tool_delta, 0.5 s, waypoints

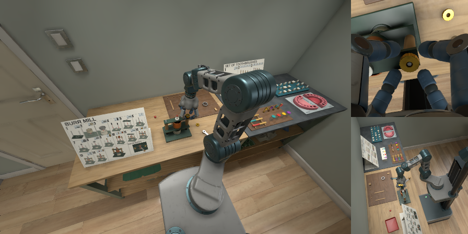R 79 565 494, 0 100 0, 74 0 -67, 42, tips 0 -30 157, 30 0 157, 0 30 157, -30 0 158. Base. Head -15 50. Camera 1561, 0 76 64, 100 0 0

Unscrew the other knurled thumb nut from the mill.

R500500500500500496483t500507500i494500500m500494500r507500499 B500500500
